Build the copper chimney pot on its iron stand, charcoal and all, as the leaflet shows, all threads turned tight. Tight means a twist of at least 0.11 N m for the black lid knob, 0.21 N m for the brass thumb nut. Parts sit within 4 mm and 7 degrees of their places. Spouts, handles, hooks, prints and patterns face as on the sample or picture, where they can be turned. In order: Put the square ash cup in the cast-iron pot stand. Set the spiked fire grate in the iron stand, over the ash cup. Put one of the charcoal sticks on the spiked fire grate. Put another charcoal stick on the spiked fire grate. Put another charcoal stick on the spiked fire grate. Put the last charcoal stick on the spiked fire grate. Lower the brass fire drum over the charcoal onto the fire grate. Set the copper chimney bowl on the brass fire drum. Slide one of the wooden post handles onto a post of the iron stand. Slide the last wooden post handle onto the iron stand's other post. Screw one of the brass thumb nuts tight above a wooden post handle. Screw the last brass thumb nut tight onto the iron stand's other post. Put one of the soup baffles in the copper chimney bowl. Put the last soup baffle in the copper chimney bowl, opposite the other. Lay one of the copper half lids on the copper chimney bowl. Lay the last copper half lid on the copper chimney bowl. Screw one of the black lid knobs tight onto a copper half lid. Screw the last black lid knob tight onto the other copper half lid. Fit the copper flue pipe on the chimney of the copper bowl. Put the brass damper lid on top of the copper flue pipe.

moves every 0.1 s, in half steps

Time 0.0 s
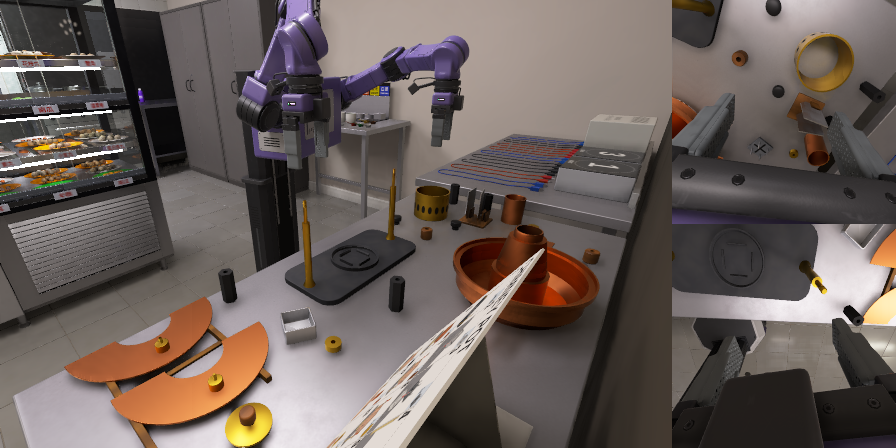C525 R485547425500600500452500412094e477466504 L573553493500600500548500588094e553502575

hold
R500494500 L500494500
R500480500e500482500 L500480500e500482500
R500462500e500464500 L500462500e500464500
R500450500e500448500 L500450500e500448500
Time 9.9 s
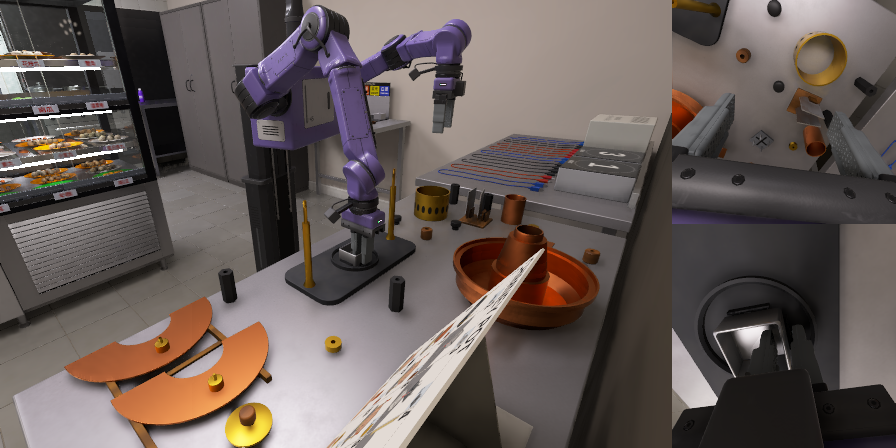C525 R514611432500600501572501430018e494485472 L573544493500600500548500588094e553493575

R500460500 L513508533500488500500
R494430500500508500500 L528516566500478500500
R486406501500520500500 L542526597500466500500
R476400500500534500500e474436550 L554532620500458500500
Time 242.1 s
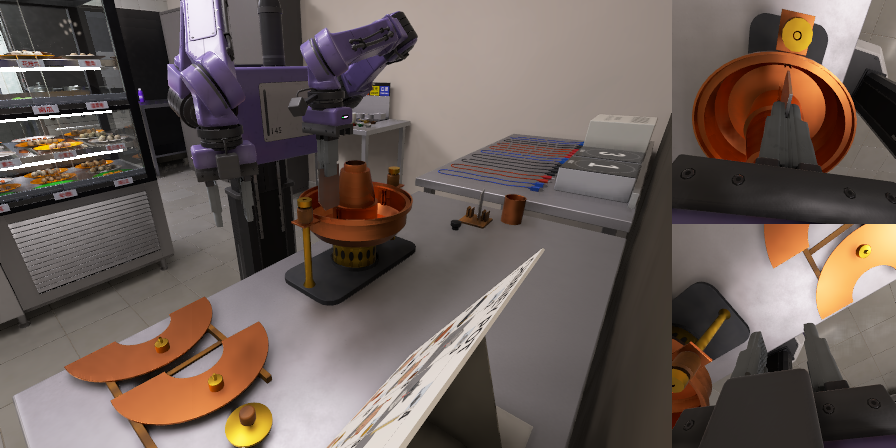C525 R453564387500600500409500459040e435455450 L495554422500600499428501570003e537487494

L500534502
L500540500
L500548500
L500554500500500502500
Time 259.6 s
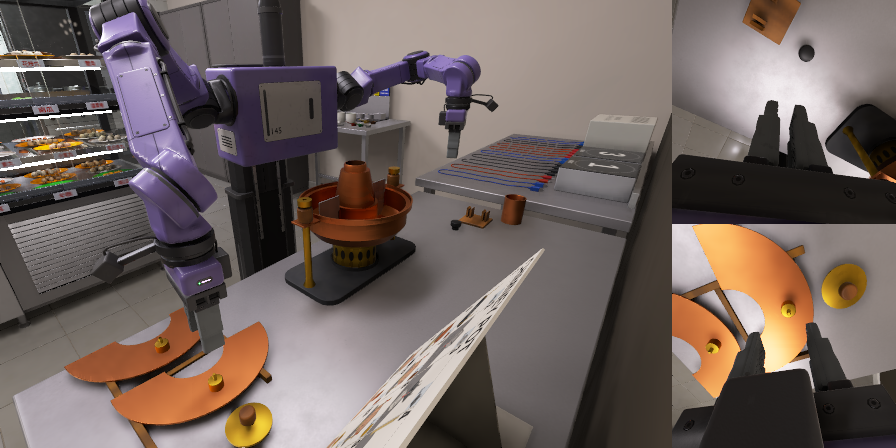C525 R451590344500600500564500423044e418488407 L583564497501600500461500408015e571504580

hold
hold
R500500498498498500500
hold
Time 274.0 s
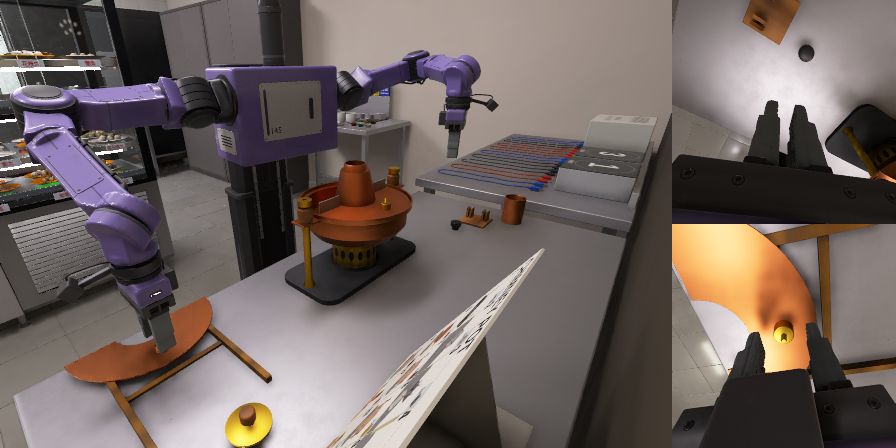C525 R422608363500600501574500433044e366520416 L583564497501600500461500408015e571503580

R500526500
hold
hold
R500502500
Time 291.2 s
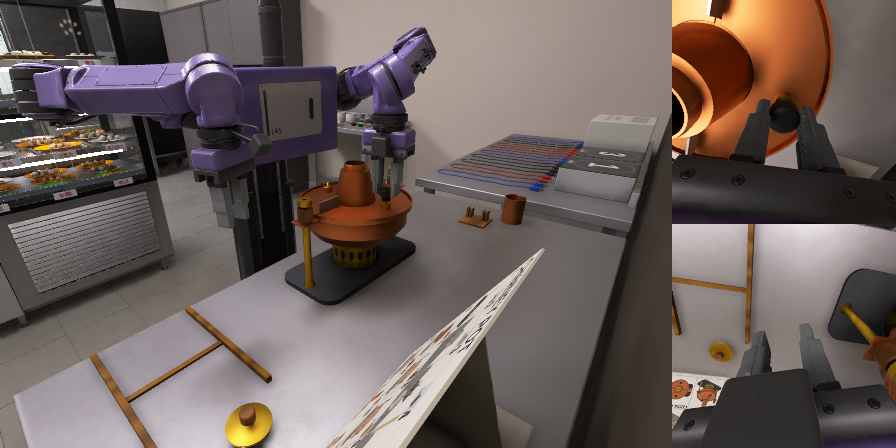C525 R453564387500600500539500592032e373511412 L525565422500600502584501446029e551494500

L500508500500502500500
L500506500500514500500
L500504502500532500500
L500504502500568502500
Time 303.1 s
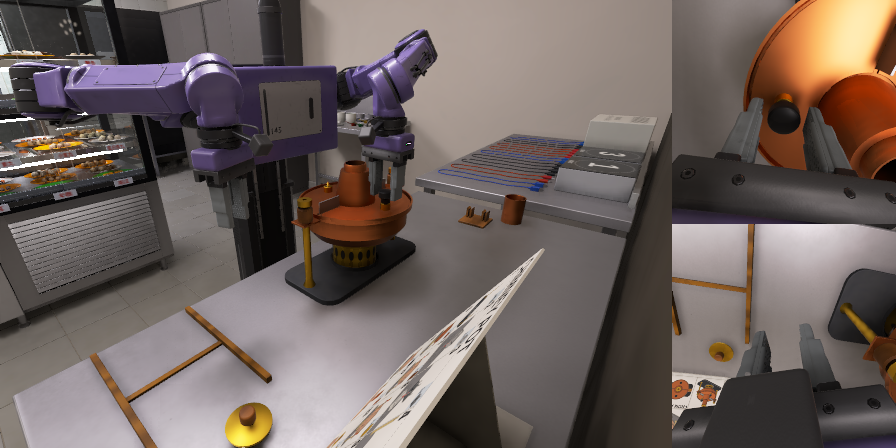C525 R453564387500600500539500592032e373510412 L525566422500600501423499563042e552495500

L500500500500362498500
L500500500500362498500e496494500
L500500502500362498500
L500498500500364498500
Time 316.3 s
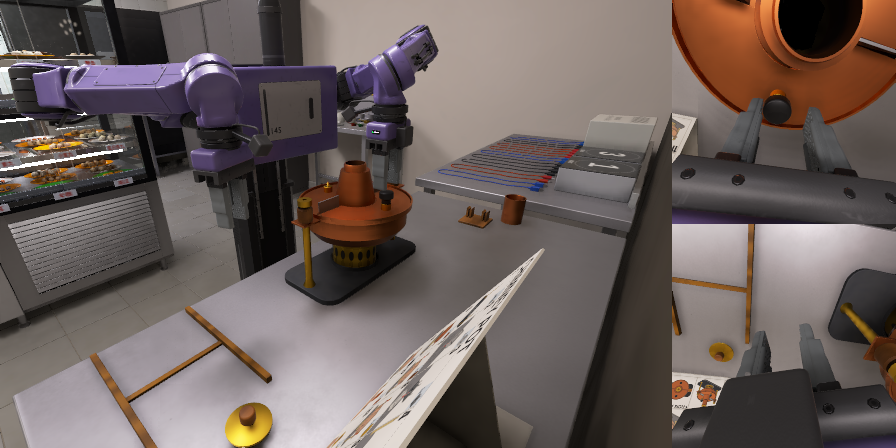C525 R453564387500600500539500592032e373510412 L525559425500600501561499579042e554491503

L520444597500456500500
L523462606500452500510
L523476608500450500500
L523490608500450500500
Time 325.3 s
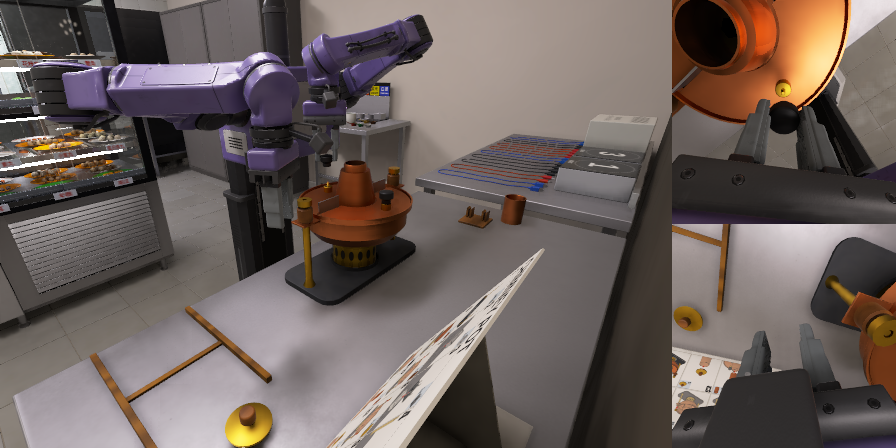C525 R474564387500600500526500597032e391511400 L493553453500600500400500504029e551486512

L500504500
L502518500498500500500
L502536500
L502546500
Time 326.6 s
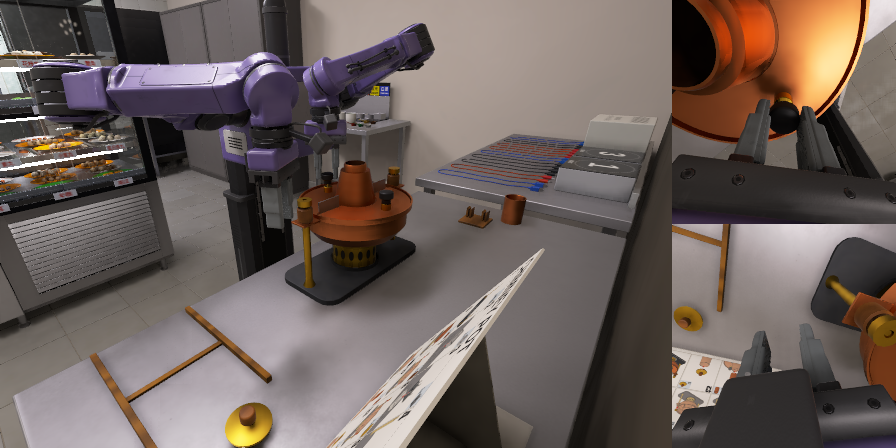C525 R474564387500600500526500597032e391511400 L493564453500600499400500504029e553491510

L500502500
L500504500
L500508500
L500508500500502500500
L500506502500514500500
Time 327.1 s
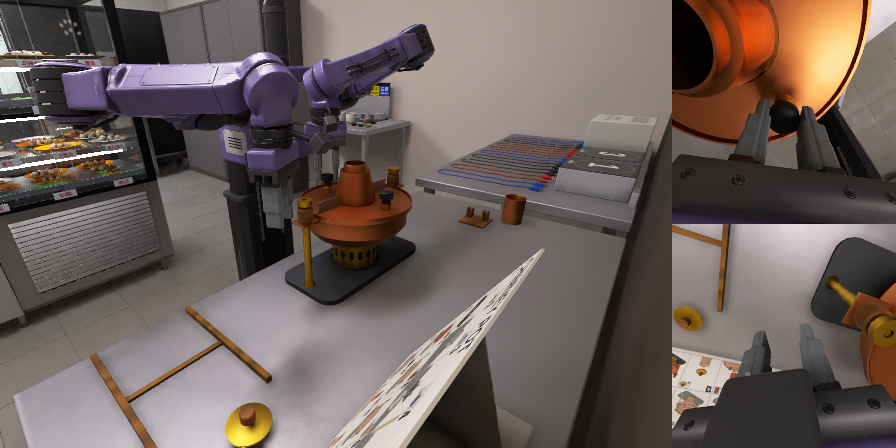C525 R474564387500600500526500597032e391511400 L493565453500600499400500505029e553491509

L500504502500532500500
L500504502500566498500
L500502502500596498500
L500502502500618498500
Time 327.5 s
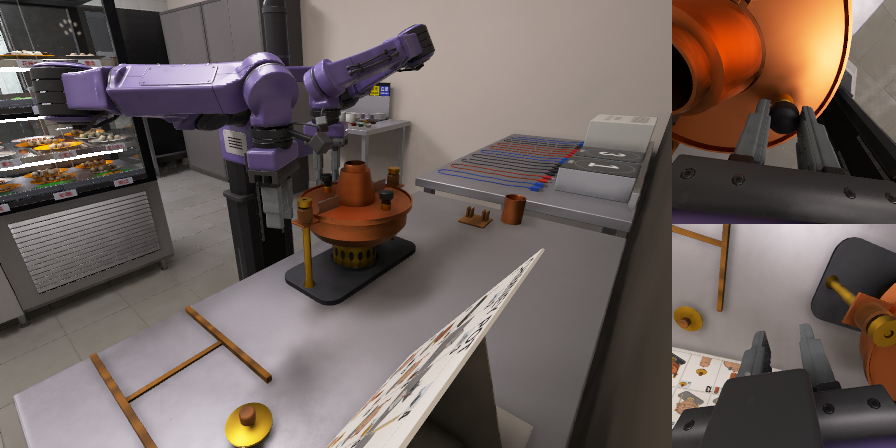C525 R474564387500600500526500597032e391511400 L493565453500600499405500533029e553491509

L500502502500628498500
L500502502500632498500
L502502500500634498500
L502502500500634496500
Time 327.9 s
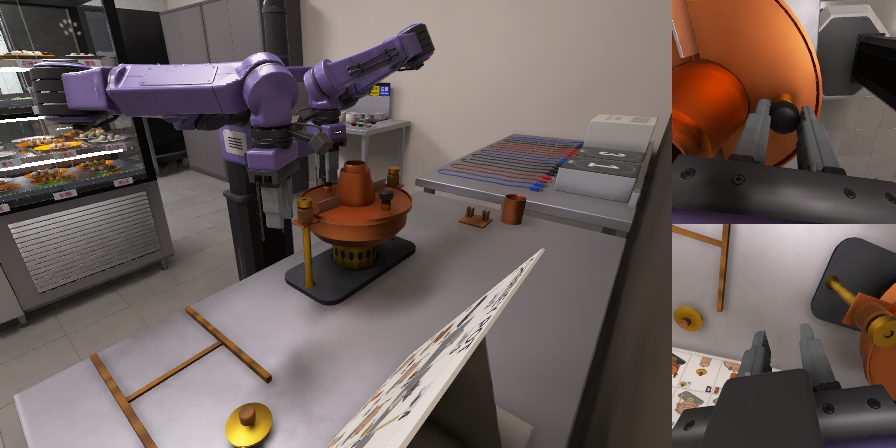C525 R474564387500600500526500597032e391511400 L493565453499600499450500587029e553491510

L502502500498634496500
L502502500498634498500
L502502500498634498500
L502502500500634498500
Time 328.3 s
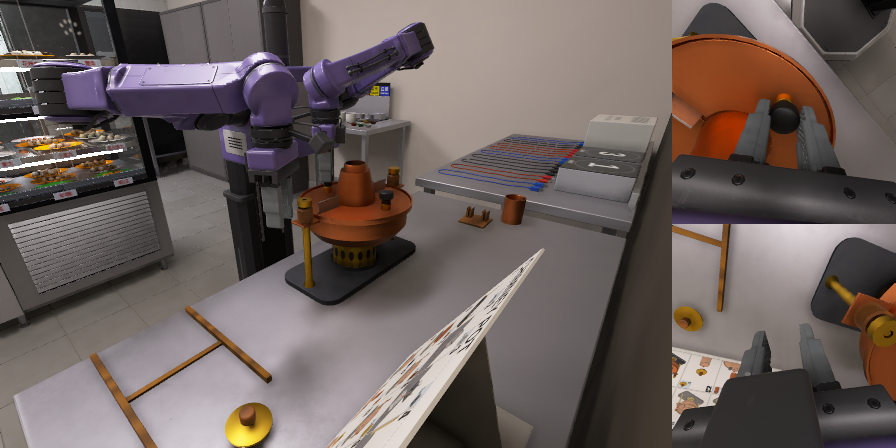C525 R474564387500600500526500597032e391511400 L493565453500600499522501598029e552490510

L502502498498634498500
L502502498500634498500
L502502498500632498500
L500502498500632498500
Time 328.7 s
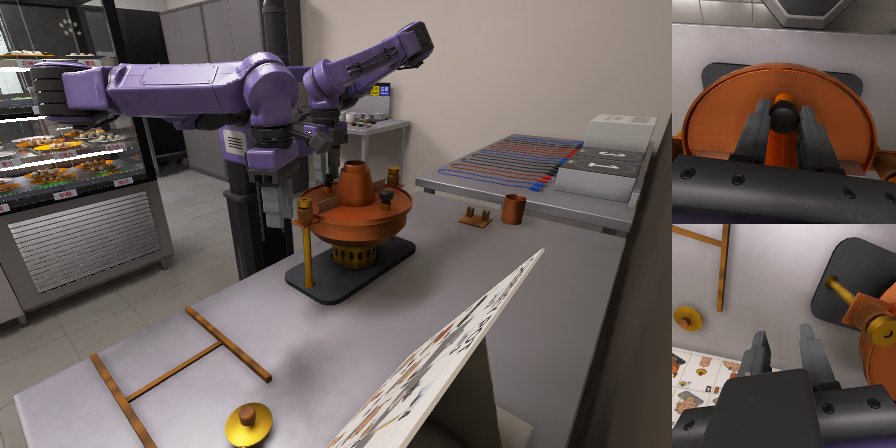C525 R474564387500600500526500597032e391511400 L493565453500600499582500557029e552490510

L500502500500628498500
L500502500500606498500
L500502500500576498500
L500502500500544498500
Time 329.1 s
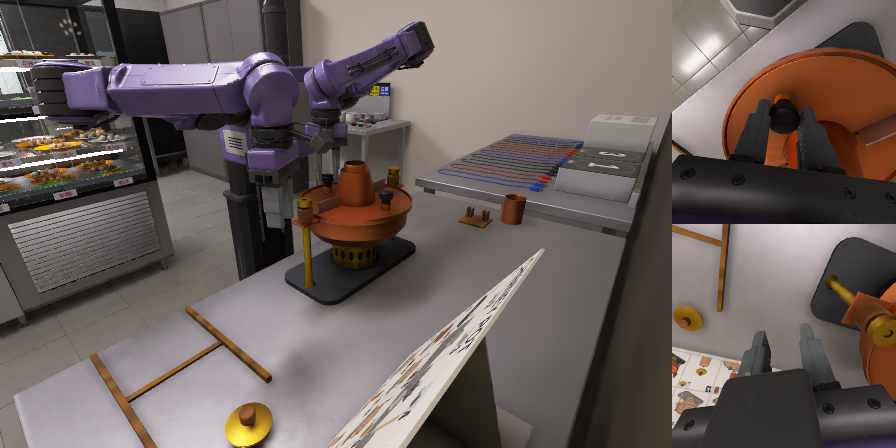C525 R474564387500600500526500597032e391511400 L493565453500600499600500499029e552490510

hold
hold
hold
hold
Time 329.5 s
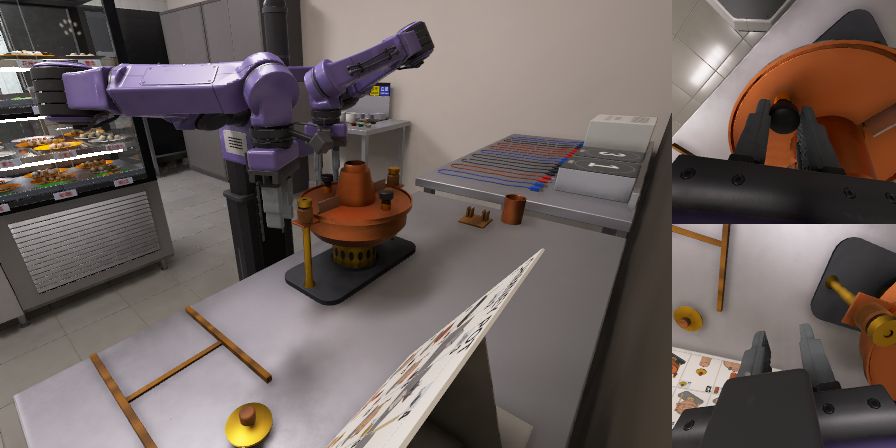C525 R474564387500600500526500597032e391511400 L493565453500600499599500490029e552490510

L500502498500488498500
L500502498500468498513
L500502498500432500500
L500500500500400500500e496494500
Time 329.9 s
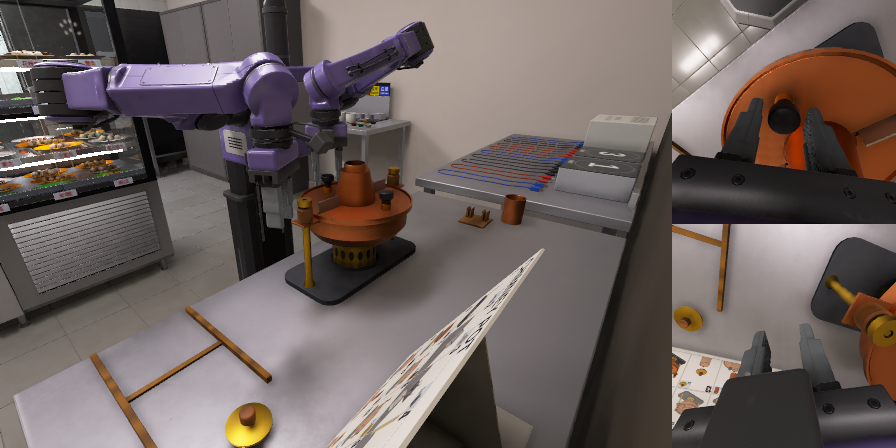C525 R474564387500600500526500597032e391511400 L493566453500600499599500511042e552490510

L500498500500378502500
L500498502500368500500
L500500502498364502500
L500500500498362502500
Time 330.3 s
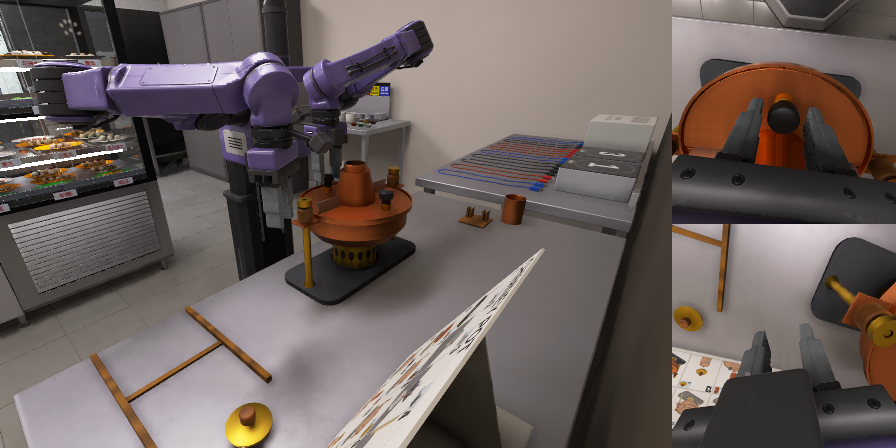C525 R474564387500600500526500597032e391511400 L493565453500600499567501575042e552489510

L500500500498362502500
L500500500500362502500
L500500500500362502500
L500500500500362502500
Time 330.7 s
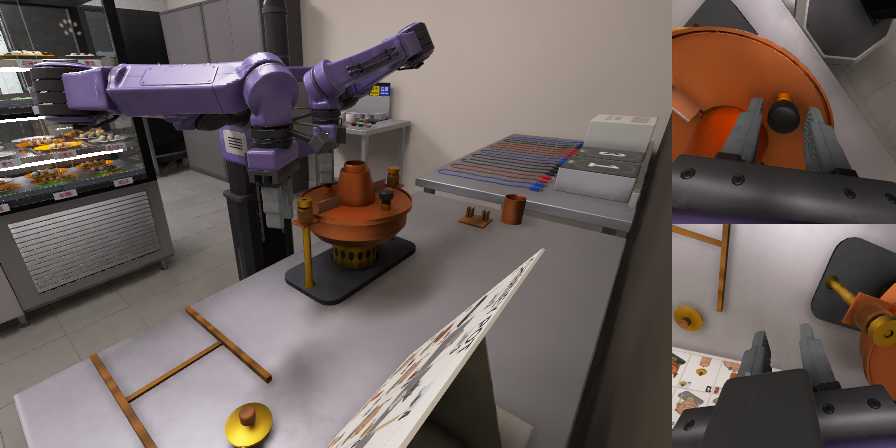C525 R474564387500600500526500597032e391511400 L493565453500600499496501600042e552490510

L500500500500364502500
L500500502500364502500
L500500502500364502500
L500500502500362502500e500500500
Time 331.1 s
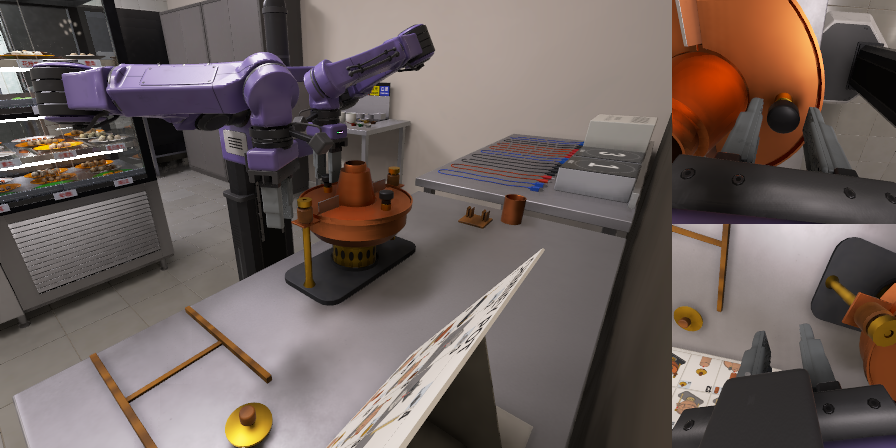C525 R474564387500600500526500597032e391511400 L493565453500600499428501569042e553491510

L500500500500362500500
L500500500500362500500
L500500500498364500500
L500500500498364502500
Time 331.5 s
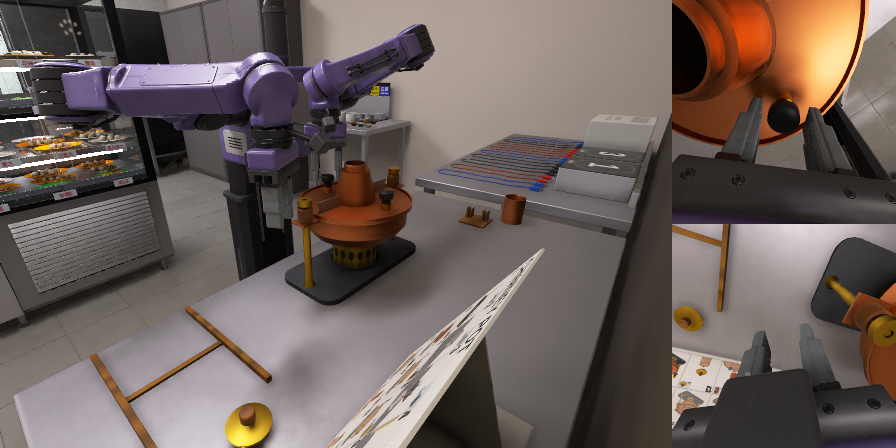C525 R474564387500600500526500597032e391511400 L493565453500600499400500499042e553491509

L500500500498364502500
L500500500500362502500
L500500500500362502500
L500500500500362502500
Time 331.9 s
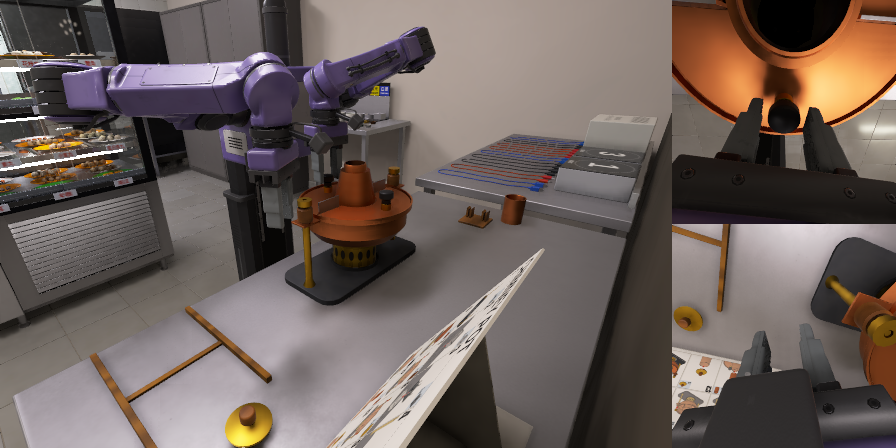C525 R474564387500600500526500597032e391511400 L493565453500600499429499430042e554493509

L500500500500362502500
L500500502500362502500
L500500502500362502500
L500500500500368500500
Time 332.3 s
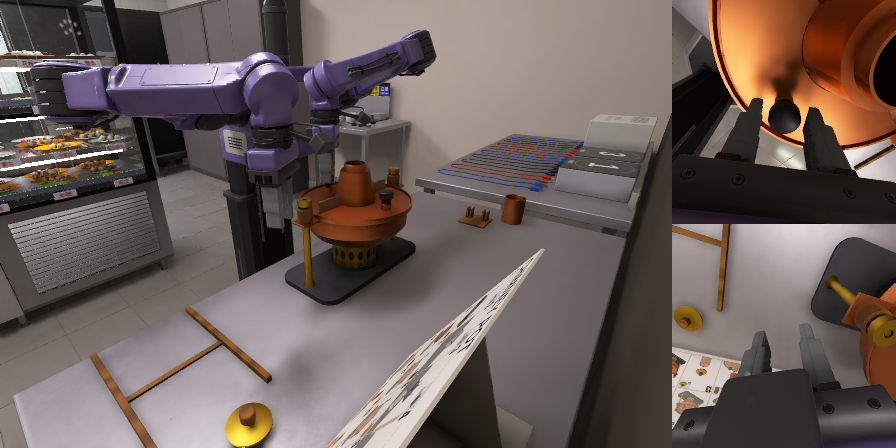C525 R474564387500600500526500597032e391511400 L493565453500600499498499400042e554494509

L500500500500392500500
L500500500500426500478e498496500
L500500500500470500500
L500500502500512500500
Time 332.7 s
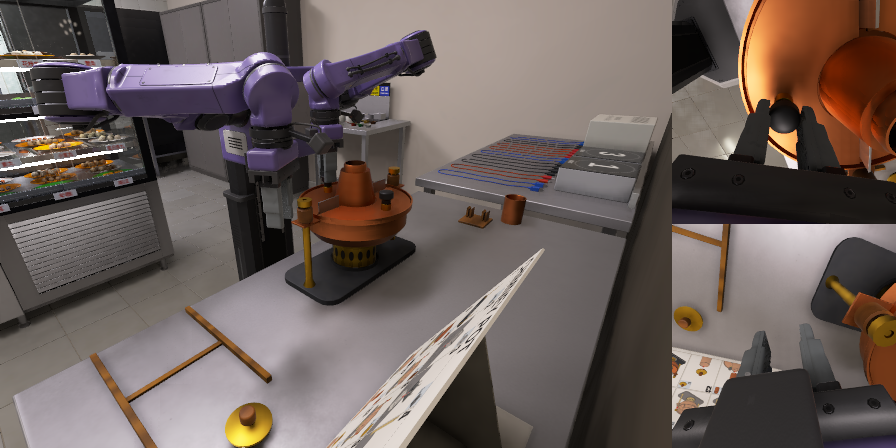C525 R474564387500600500526500597032e391511400 L493565453500600499536499407029e554495509

L500500500500562500500
L500500500500604500500
L500500500500632498500
L500500500500644498500
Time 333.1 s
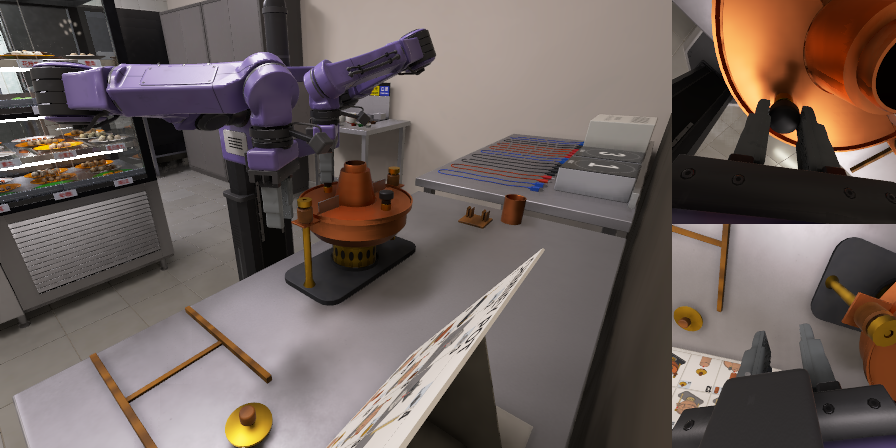C525 R474564387500600500526500597032e391511400 L493565453500600499482499402029e554494509

L500500500500646498500
L500500500500648498500
L500500500500648498500
L500500500500648498500
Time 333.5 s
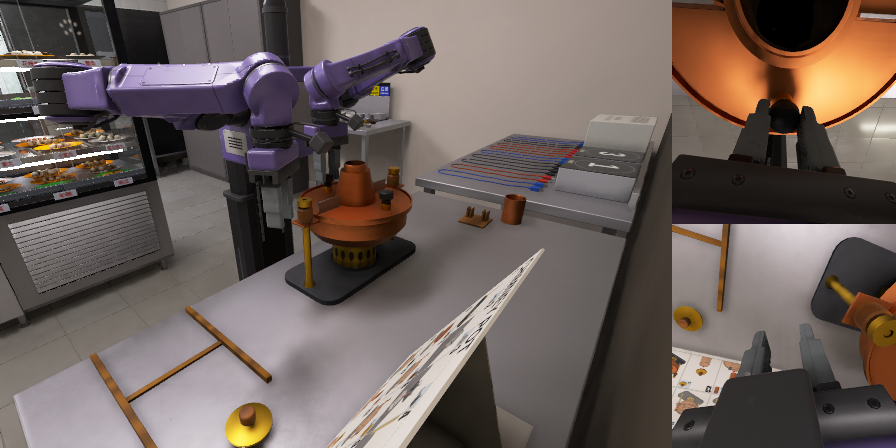C525 R474564387500600500526500597032e391511400 L493566453500600499415499447029e554493509

L500500500500648498500
L500500500500648496500
L500500500500648496500
L500500500500648496500
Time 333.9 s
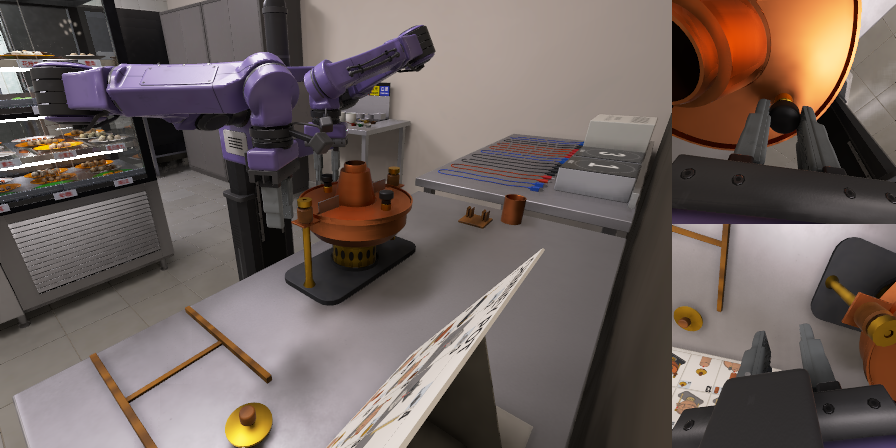C525 R474564387500600500526500597032e391511400 L493565453500600499403500526029e553492510

L500500500500648496500
L500500500500648498500
L500500500500648498500
L500500500500648498500
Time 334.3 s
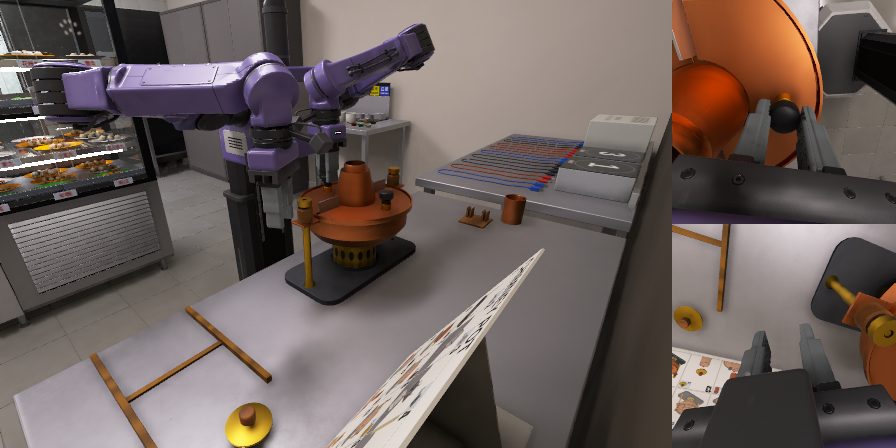C525 R474564387500600500526500597032e391511400 L493565453500600499454501589029e553491510

L500500500500648498500
L500500500500648498500
L500500500500648498500
L500500500498648498500
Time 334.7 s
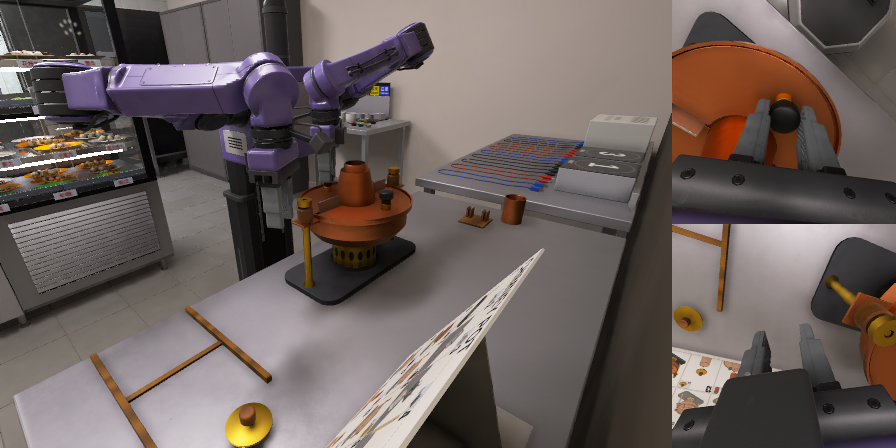C525 R474564387500600500526500597032e391511400 L493565453500600499534500594029e552490509

L500500500498648498500
L500500500500648498500
L500502500500646500500
L500500500500642500500
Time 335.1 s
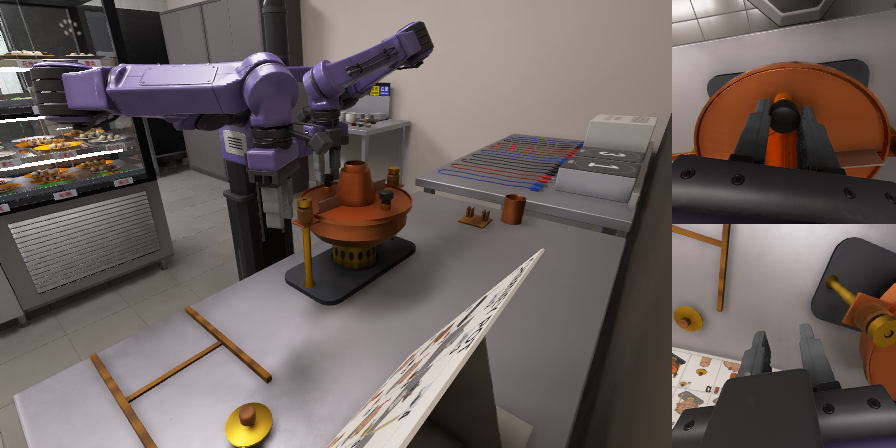C525 R474564387500600500526500597032e391511400 L493566453501600499592500539029e552490510

L500500500500614500500
L500500500500582500500
L500500500500546500500
hold
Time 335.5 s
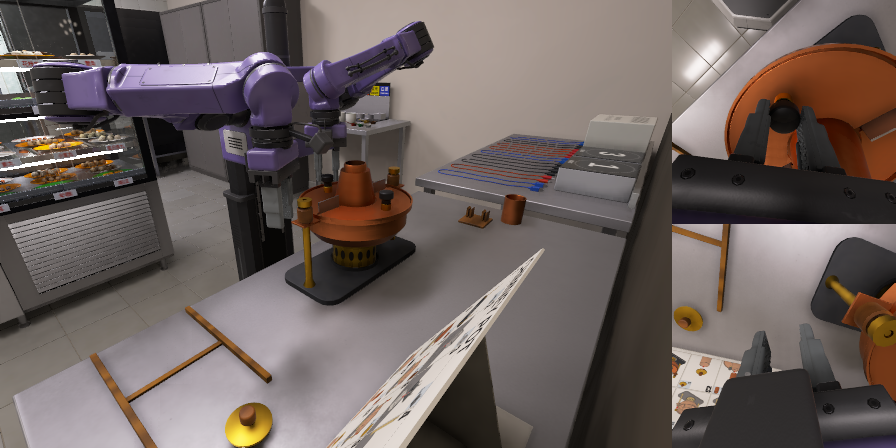C525 R474564387500600500526500597032e391511400 L493566453500600499600500494029e552490510

hold
hold
hold
L500500500500486500500
L500500500500468500513e498496500
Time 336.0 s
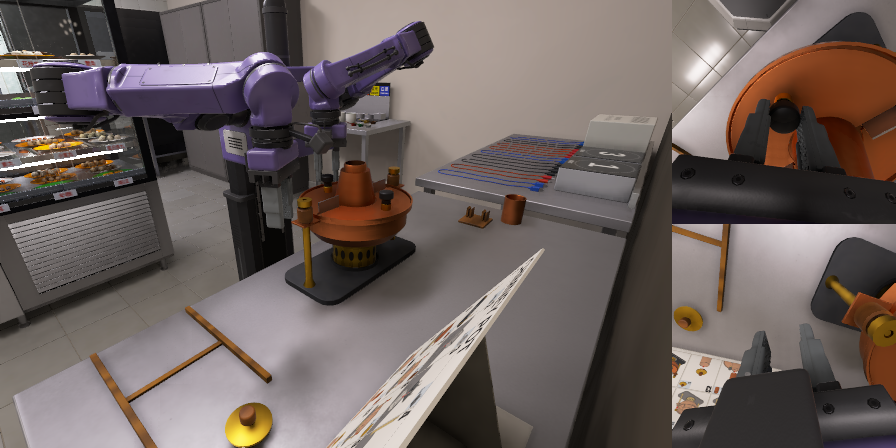C525 R474564387500600500526500597032e391511400 L493566453500600499600500494029e552490510

L500500500500432502500
L500500500498400502500
L500500500498378502500
L500498500500368502500
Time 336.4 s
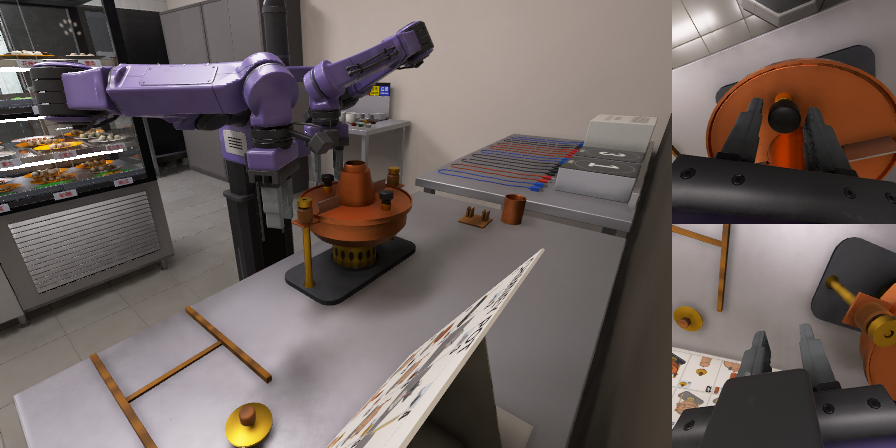C525 R474564387500600500526500597032e391511400 L493566453500600499592500540042e552490510

L500500502500364502500
L500500500500362502500e498498500
L500500500500362502500
L500500500500362502500
